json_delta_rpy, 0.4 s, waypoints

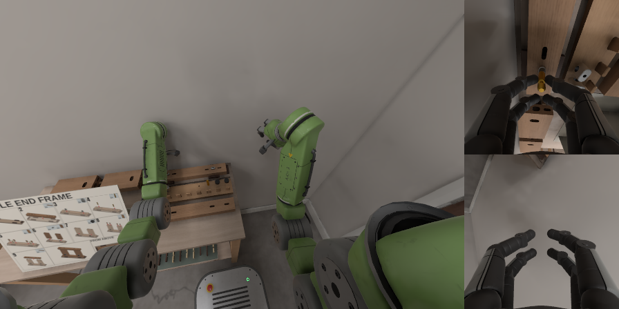R 539 -237 1176, 70 -6 -71, 58 63 52, 18, tips 18 -17 146, 18 17 146, -18 17 147, -18 -17 147. L 616 257 943, -2 21 -98, -100 -10 0, 9, tips 18 12 147, 18 -13 147, -18 -10 146, -18 10 146. Base. Camera 111 -14 1586, 65 -11 -75, -17 -98 0

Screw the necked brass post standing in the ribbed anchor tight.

{"right": {"position": {"x": 0.1, "y": 0.3, "z": 0.0}, "grip": 0.15, "thumb": {"thumb_x": 0.0, "thumb_y": 0.7, "thumb_z": 0.5}, "index": {"index_x": 0.0, "index_y": -0.2, "index_z": 0.6}, "middle": {"middle_x": 0.0, "middle_y": -0.3, "middle_z": 0.4}, "ring": {"ring_x": 0.0, "ring_y": -0.4, "ring_z": 0.1}}, "left": {"position": {"x": 8.4, "y": -1.1, "z": -1.6}, "rotation": {"roll": 0.0, "pitch": -0.3, "yaw": -29.3}, "grip": 0.00, "thumb": {"thumb_x": 0.2, "thumb_y": -19.0, "thumb_z": -9.3}, "index": {"index_x": 0.0, "index_y": 23.8, "index_z": -12.7}, "middle": {"middle_x": 0.0, "middle_y": 22.5, "middle_z": -12.0}, "ring": {"ring_x": 0.0, "ring_y": -21.9, "ring_z": -12.1}}, "base": {"forward": 0.1, "left": 0.1, "turn_left": 0.0}}
